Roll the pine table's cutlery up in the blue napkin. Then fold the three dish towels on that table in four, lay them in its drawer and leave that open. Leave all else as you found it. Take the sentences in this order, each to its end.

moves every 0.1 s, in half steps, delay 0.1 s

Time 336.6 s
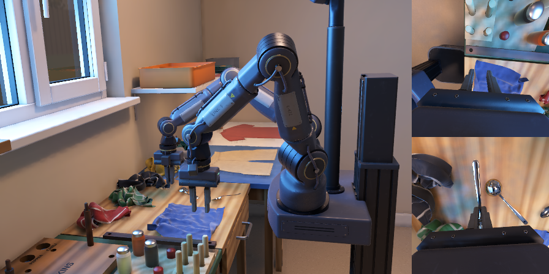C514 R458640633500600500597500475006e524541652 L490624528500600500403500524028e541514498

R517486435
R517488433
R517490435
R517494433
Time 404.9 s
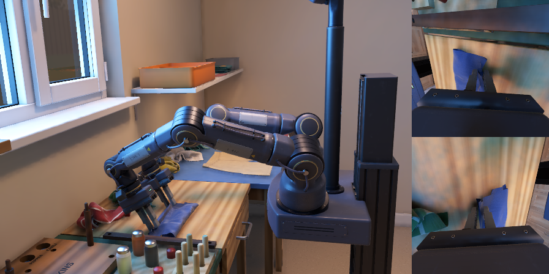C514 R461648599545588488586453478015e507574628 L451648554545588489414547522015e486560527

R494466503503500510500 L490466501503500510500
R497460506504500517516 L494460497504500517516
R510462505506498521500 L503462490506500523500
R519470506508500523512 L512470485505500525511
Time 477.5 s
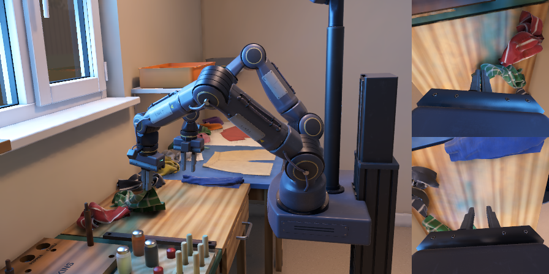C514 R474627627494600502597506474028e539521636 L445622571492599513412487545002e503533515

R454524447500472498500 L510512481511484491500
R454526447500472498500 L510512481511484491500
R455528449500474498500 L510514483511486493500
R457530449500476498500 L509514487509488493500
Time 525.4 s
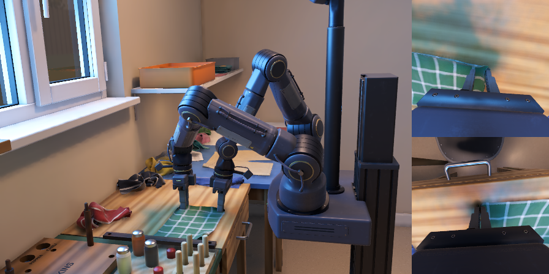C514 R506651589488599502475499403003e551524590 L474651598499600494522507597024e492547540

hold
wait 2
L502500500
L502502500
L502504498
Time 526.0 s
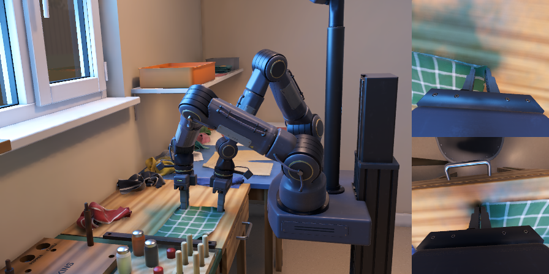C514 R506651589488599502475499403003e551524590 L474651598498600493521507597024e492547541

L502506498
L502508498500498500495
L502506498
L502506498498500500500
hold
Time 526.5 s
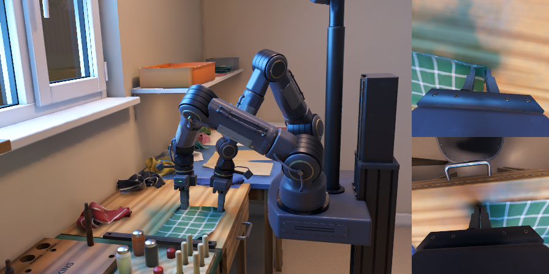C514 R506651589488599502475499403003e551524590 L474651598498600494521506598019e492547541

L502504498
hold
L502504498498500500496
hold
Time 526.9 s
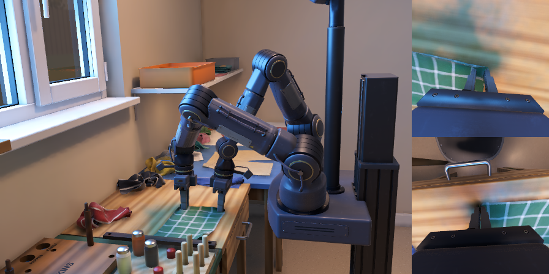C514 R506651588488599502475499403003e551524590 L474651598498600493521507598015e492547541

hold
hold
L500506498500500500496
hold
L500504496
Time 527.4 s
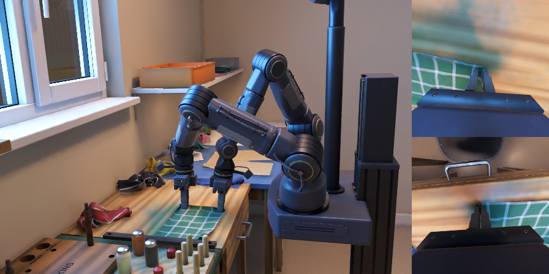C514 R506651588488599502475499403003e551524590 L474651598499600494521506598011e492547541

hold
L502504498498500500494
L502504498498500500494
hold
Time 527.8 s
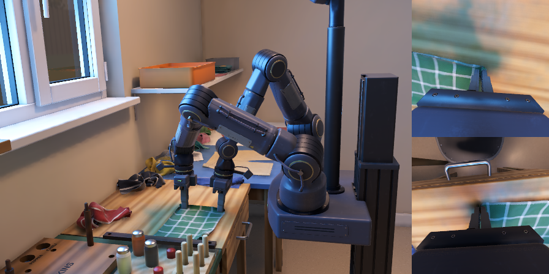C514 R506651589488599502475499403003e551524590 L474651598499600493521507597005e492547541

hold
hold
L502504498500500500490
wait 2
L502506498
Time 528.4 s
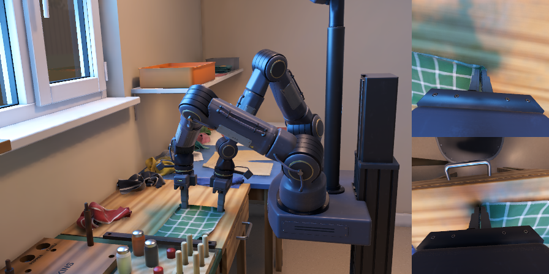C514 R506651588488599502475499403003e551524590 L474651598498600493521507597003e492547541

hold
L502504498
hold
L502506498
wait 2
R502498498 L500502496
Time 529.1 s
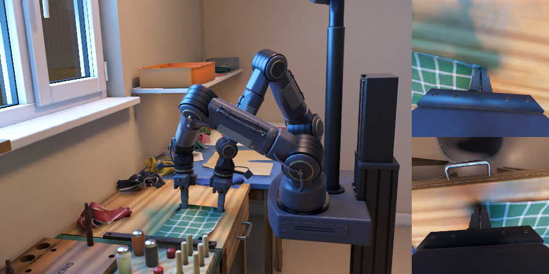C514 R506651588488599502475499403003e551524590 L474651598498600493521507597003e492547541

R502494498 L501498494500498498500
R500488496502498500500 L501492494502498496500
R499482494 L501486492502498496500
R501478494 L501482492504498496500
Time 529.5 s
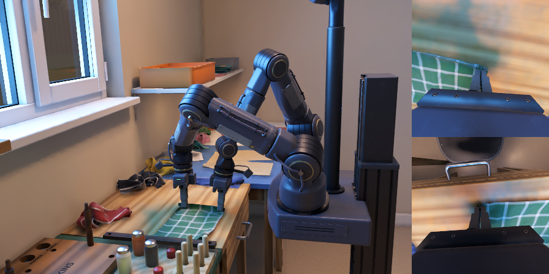C514 R505649588488599503475500403003e553523589 L473649597501600495520505598002e492546538

R500478496 L501480494504498496500
R500484496 L500484496
R500488498 L500488498
L500492498500500498500
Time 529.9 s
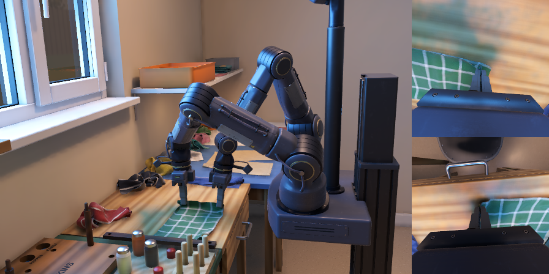C514 R505645587488599503476500403003e555522589 L473646596502600497519503598002e493545536

hold
R502500500
hold
L502500502
R502504502 L502504504500500502500
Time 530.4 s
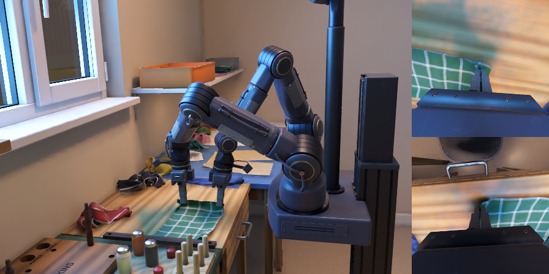C514 R505645587488599503476500403003e556522589 L473645596503600497520503598002e493545535

R504510504 L503510506500500504500
R503516506 L503514508500502504500
R503518508 L505518509500502504500
R503516508 L505516509502502504500
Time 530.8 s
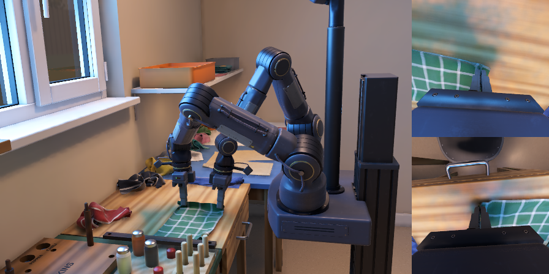C514 R505648588488599503475500403003e553523589 L473648597501600496520503598002e492546538

R503512506 L503512506502502504500
hold
R502502500
R502500500
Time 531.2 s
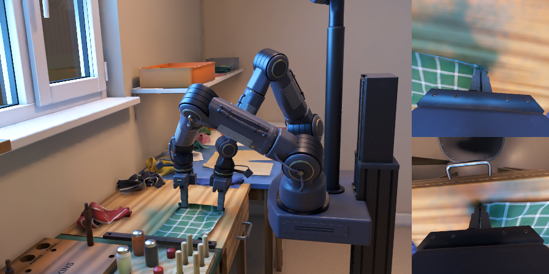C514 R506650589488599503476500403003e552524589 L474650598499600497521503598002e492546538

L502504500
L502504500498500500516
L502504502496500500500
L502504502496500500500
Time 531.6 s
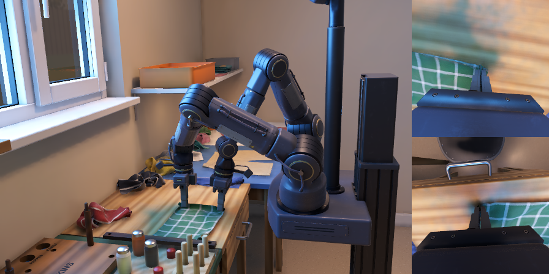C514 R506650589488599503476500403003e552524589 L474650599499600496521504598007e492547539

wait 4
L502498500
hold
hold
L504498504498500502500
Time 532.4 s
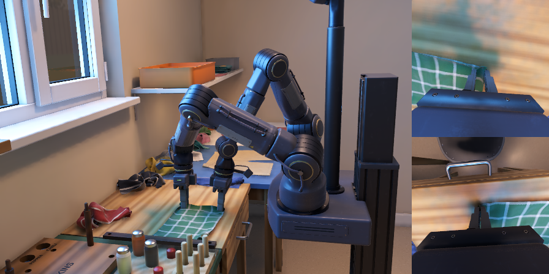C514 R506650589488599503476500403003e552524589 L474650599499600495521505598018e492547540

L503498508
L505498513
L504498515498500502510
L505494513
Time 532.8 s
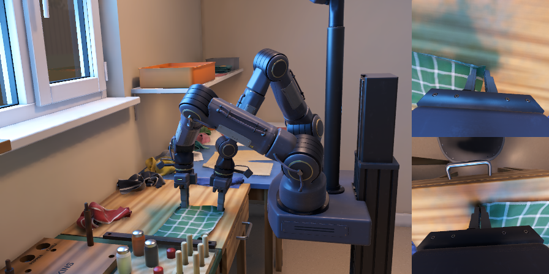C514 R506650589488599503476500403003e552524589 L474650600498600494521506598018e492547543

L505488507498500500518
L504484498
L503484494500500500522
L501488492
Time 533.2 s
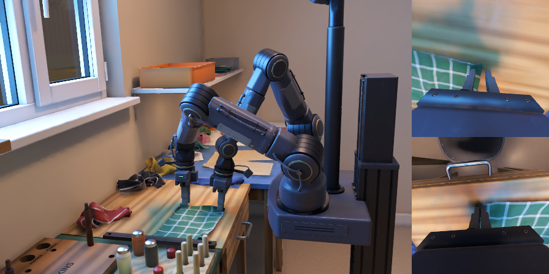C514 R506650589488599503476500403003e552524589 L475648601498600493521508597038e493545543

L501492494
hold
hold
L502498500
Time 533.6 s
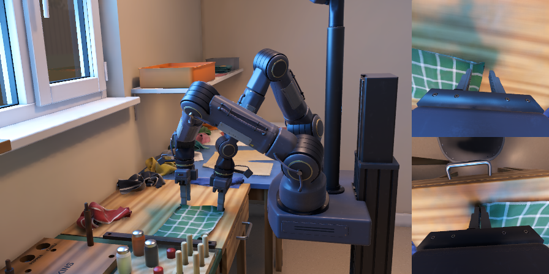C514 R506650589488599503476500403003e552524589 L475646600498600493521508597040e493545542

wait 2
L502502498
L503504494
L503508492498502502500
L503510492496504502500
L503510490
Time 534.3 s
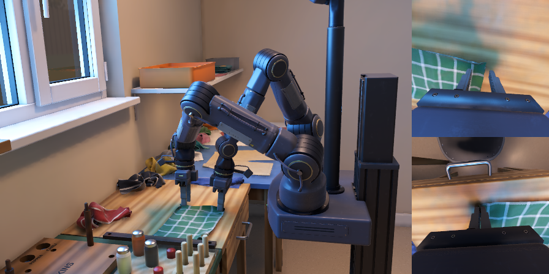C514 R506650589488599503476500403003e552524589 L475648599497600492522509597040e493545542

L503510490498502500500
L503508492498502500500
L503506494498502500500
hold
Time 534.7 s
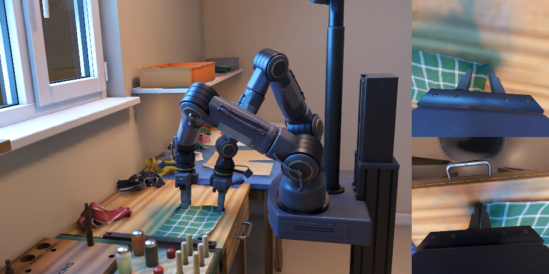C514 R506650589488599503476500403003e552524589 L475650597498599490524510597040e493546542

hold
hold
L502500500
L502502500
L502504500
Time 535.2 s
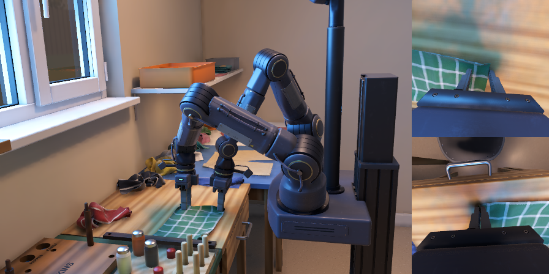C514 R506650589488599503476500403003e552524589 L475651597498599490524510597040e493546542

L502506500
L502506500500500502495
hold
hold
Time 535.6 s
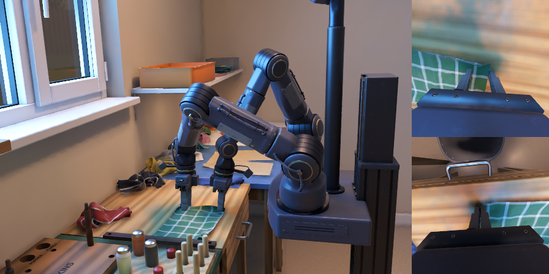C514 R506650589488599503476500403003e552524589 L475651597497599490524510597040e493546542

hold
hold
L502504498
L502504498498500500496
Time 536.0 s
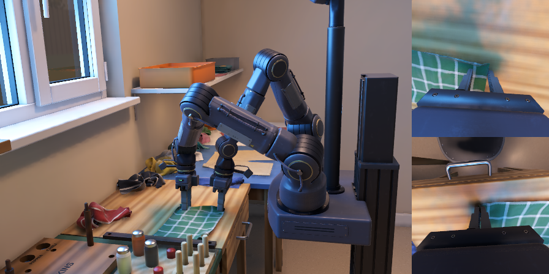C514 R506650589488599503476500403003e552524589 L475651597497599490524510597035e493546542

hold
hold
hold
L502504498500500500494
hold
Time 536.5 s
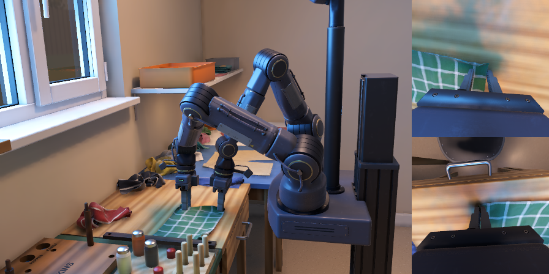C514 R506650589488599503476500403003e552524589 L475651597497599490524511596026e493546542

hold
hold
L500506498498500500495
hold
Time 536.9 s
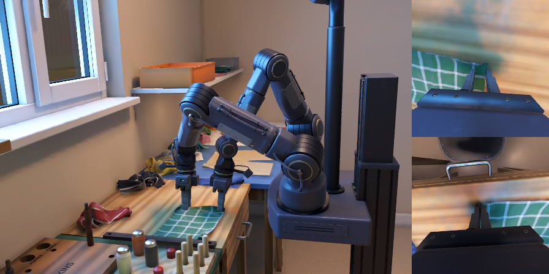C514 R506650589488599503476500403003e552524589 L475651597497599490524510596020e493546542

L502504498
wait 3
L502504498500500500503
L502506498
hold
hold
L502506498498500500495
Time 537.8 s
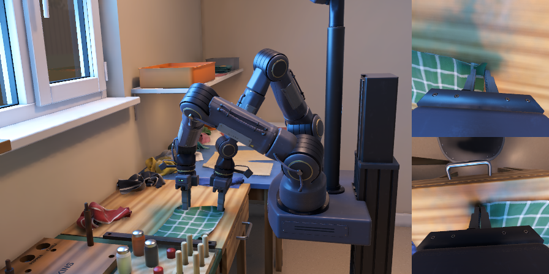C514 R506650589488599503476500403003e552524589 L475651597497599490524510596023e493546542

hold
hold
hold
hold
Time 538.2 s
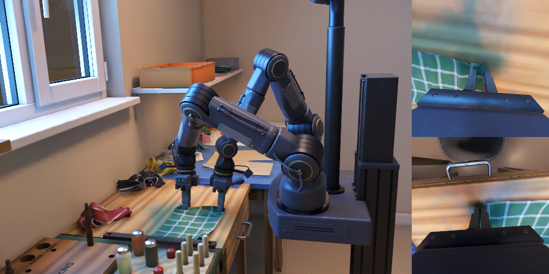C514 R506650589488599503476500403003e552524589 L475651597497599490525511596017e493546543

hold
L502506498500500500497
hold
hold
hold
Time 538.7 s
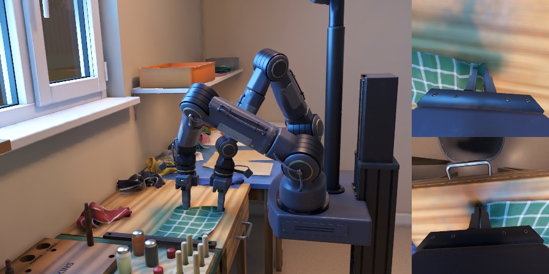C514 R506650589488599503476500403003e552524589 L475651597497599490525510596014e493546542

L500506496498498500497
hold
L502508498500500500500
L502506498
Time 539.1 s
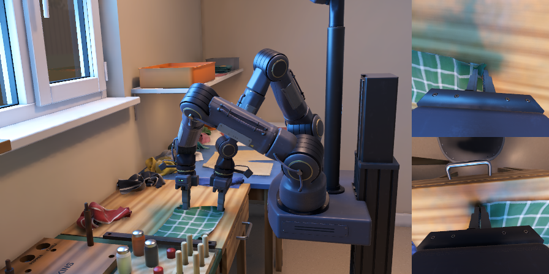C514 R506650589488599503476500403003e552524589 L475651597497599490524511596011e493546542

L502506496500500500494
L502506498498500500494
hold
hold
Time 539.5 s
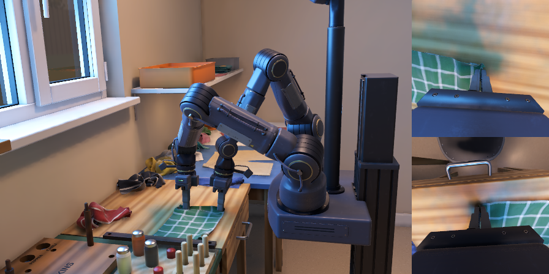C514 R506650589488599503476500403003e552524589 L475651597497599489524511596003e493546543

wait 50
R502496500 L502502498502498498500
R500492498 L502496496504498496500
R500486496 L501490494506498497500
R501482494 L501482494507498495500
